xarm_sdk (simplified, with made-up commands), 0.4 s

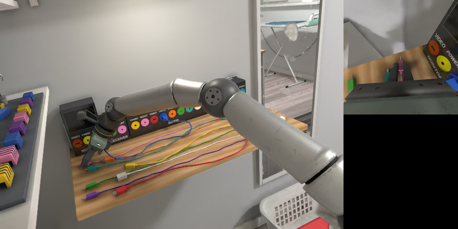R 797 241 20, 37 56 -74, 84 -55 0, 14. Base. Camera -17 473 482, 72 -57 -40, -66 -73 -15
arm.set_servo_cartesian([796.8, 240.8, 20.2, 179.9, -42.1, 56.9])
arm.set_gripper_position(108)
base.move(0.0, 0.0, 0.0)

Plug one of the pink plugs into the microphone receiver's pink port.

arm.set_servo_cartesian([795.8, 238.5, 35.0, 179.9, -41.8, 55.7])
arm.set_gripper_position(0)
